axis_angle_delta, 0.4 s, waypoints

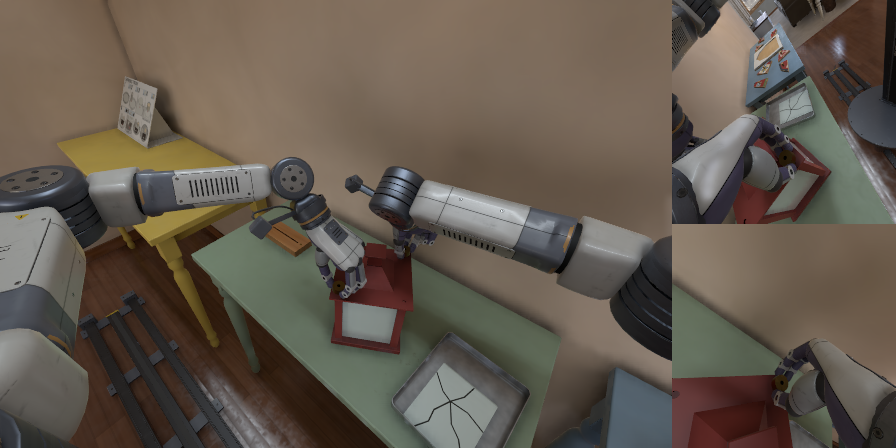R 615 57 971, 0 0 -100, 94 -35 0, 18, tips 14 30 124, 24 62 125, 6 62 125, -10 43 56, -22 42 51. L 467 158 970, 1 0 -100, 17 98 1, 16, tips 16 -32 124, 24 -63 125, 6 -62 125, -10 -41 57, -22 -41 51. Base. Camera 130 32 1409, 73 28 -62, 36 -93 0

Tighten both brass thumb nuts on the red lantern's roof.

right position: 0.1 -0.1 0.0; rotation: -0.01 -0.01 -1.00 24.3; gripper: 0.2; thumb: 0.4 1.5 -0.4; index: -0.1 -0.8 -0.2; middle: 0.0 -0.5 -0.2; ring: 0.0 0.0 0.0; little: 0.1 0.0 0.0
left position: 0.0 -0.2 0.1; rotation: -0.02 0.02 -1.00 24.9; gripper: 0.1; thumb: -0.1 -1.8 -0.6; index: -0.2 0.9 -0.3; middle: 0.0 1.0 -0.4; ring: 0.0 -0.2 -0.1; little: 0.1 0.1 0.0
base: 0.0 0.0 0.0
